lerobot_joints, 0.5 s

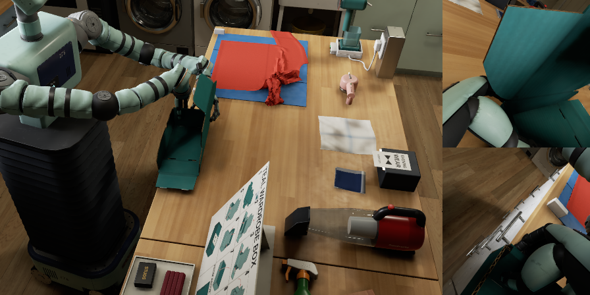R joints 89 -3 -68 49 111 -85 -8, 449 177 935, 4 -31 -95, -14 94 -31, 16, tips 12 24 103, 18 51 103, 4 54 103. L joints 29 44 -14 90 111 -65 65, 535 186 969, -14 -95 -28, -93 3 37, 68, tips 12 1 104, 18 -79 106, 4 -80 105. Torso joints 277. Base. Camera 1010 -1021 1966, -23 70 -67, 94 33 2
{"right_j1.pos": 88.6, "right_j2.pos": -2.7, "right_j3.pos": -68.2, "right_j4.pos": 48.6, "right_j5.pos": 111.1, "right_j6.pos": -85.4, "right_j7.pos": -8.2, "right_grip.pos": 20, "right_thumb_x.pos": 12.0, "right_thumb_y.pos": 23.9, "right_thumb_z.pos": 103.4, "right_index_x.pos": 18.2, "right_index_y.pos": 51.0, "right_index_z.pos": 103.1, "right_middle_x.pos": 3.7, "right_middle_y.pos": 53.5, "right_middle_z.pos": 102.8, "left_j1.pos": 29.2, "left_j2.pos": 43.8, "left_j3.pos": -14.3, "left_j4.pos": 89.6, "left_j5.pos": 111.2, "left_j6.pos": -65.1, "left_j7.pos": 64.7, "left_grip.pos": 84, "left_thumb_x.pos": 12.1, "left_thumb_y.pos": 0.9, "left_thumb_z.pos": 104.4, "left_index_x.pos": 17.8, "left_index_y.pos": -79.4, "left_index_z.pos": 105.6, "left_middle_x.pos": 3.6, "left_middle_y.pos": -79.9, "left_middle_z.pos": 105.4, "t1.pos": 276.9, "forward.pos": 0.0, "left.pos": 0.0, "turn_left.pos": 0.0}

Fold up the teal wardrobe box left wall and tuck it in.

{"right_j1.pos": 78.6, "right_j2.pos": 8.0, "right_j3.pos": -64.5, "right_j4.pos": 62.4, "right_j5.pos": 111.0, "right_j6.pos": -71.1, "right_j7.pos": -19.5, "right_grip.pos": 29, "right_thumb_x.pos": 11.9, "right_thumb_y.pos": 19.5, "right_thumb_z.pos": 103.6, "right_index_x.pos": 18.3, "right_index_y.pos": 55.2, "right_index_z.pos": 103.4, "right_middle_x.pos": 3.7, "right_middle_y.pos": 57.7, "right_middle_z.pos": 102.9, "left_j1.pos": 29.2, "left_j2.pos": 43.9, "left_j3.pos": -14.4, "left_j4.pos": 89.8, "left_j5.pos": 111.2, "left_j6.pos": -65.1, "left_j7.pos": 64.8, "left_grip.pos": 84, "left_thumb_x.pos": 11.4, "left_thumb_y.pos": 0.4, "left_thumb_z.pos": 104.4, "left_index_x.pos": 17.1, "left_index_y.pos": -79.5, "left_index_z.pos": 105.6, "left_middle_x.pos": 3.7, "left_middle_y.pos": -78.0, "left_middle_z.pos": 105.6, "t1.pos": 276.5, "forward.pos": -0.1, "left.pos": 0.0, "turn_left.pos": 0.0}
